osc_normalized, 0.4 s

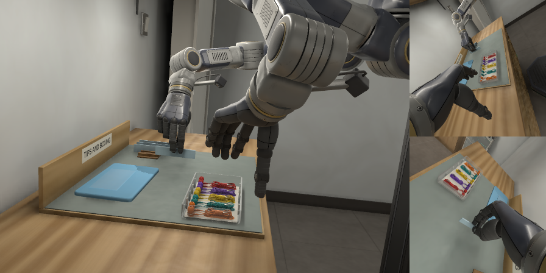R 518 10 74, 3 -7 -100, 0 100 -7, 0, tips 15 40 124, 23 53 125, 5 53 125, -10 43 56, -22 42 51. L 349 393 145, 8 -18 -98, -40 89 -20, 96, tips 15 12 123, 21 -106 124, 4 -106 125, -13 -107 122, -28 -104 102. Base. Camera 359 977 313, 9 -97 -21, -99 -11 8

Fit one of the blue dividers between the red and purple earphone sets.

[-0.436, 0.475, 0.000, -0.200, -0.044, -0.003, 1.00, 0.000, 0.000, 0.000, 0.000, 0.000, 0.000, 0.000, 0.000, 0.000, 0.000, 0.000, 0.000, 0.000, 0.000, 0.000, 0.000, 0.002, -0.001, 0.000, 0.000, 0.000, -1.00, 0.000, 0.000, 0.000, 0.000, 0.000, 0.000, 0.000, 0.000, 0.000, 0.000, 0.000, 0.000, 0.000, 0.000, 0.000, 0.000, 0.000, 0.000]
